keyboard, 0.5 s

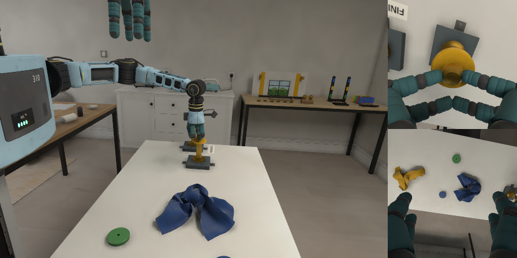R -113 -27 467, 0 100 0, -8 0 100, 112, tips 19 -66 131, 19 66 131, -19 66 131, -19 -66 131. L 15 363 920, 1 100 1, 18 1 -98, 19, tips 19 17 109, 19 -18 109, -19 -6 104, -19 7 104. Base. Camera 475, 1 32 95, 100 -3 0

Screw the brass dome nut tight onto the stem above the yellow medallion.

L> d12 w16 e62 x15
